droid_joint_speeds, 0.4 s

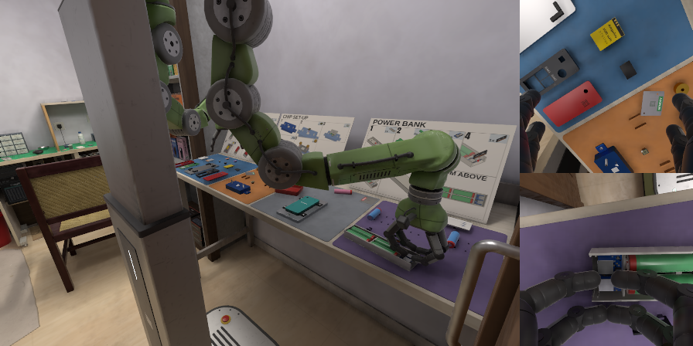R joints 56 -9 33 78 135 127 -2, 290 -512 13, 0 0 -100, 16 99 0, 8, tips 18 -12 131, 18 12 131, -18 6 130, -18 -6 131. L joints 24 -28 72 68 119 149 -121, 411 344 138, 0 0 -100, 81 -59 0, 126, tips 18 74 147, 18 -74 147, -18 -74 147, -18 74 147. Torso joints 811. Base. Camera -280 -604 409, 65 68 -34, 71 -70 -6

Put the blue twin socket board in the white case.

[0.00, -0.02, 0.05, 0.01, -0.04, 0.07, -0.04, 0.86, 0.000, -0.017, 0.002, 0.000, 0.017, 0.002, 0.000, 0.028, 0.003, 0.000, -0.028, 0.003, 0.00, 0.00, 0.00, 0.00, 0.00, 0.00, 0.00, 0.00, 0.000, 0.000, 0.000, 0.000, 0.000, 0.000, 0.000, 0.000, 0.000, 0.000, 0.000, 0.000, 0.000, 0.000, 0.000, 0.000]
